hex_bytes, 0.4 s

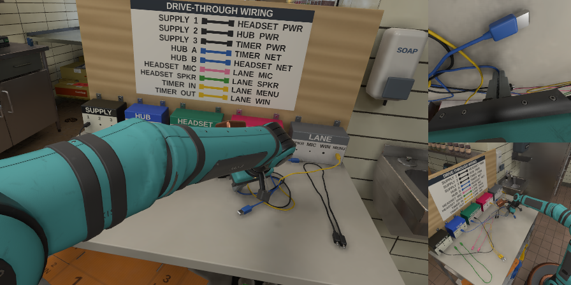R 98 472 647, -23 86 45, -89 0 -45, 2. Base. Camera 490, 3 46 89, 100 -6 0

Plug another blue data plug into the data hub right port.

7879478459627FDA4EFFF800800800
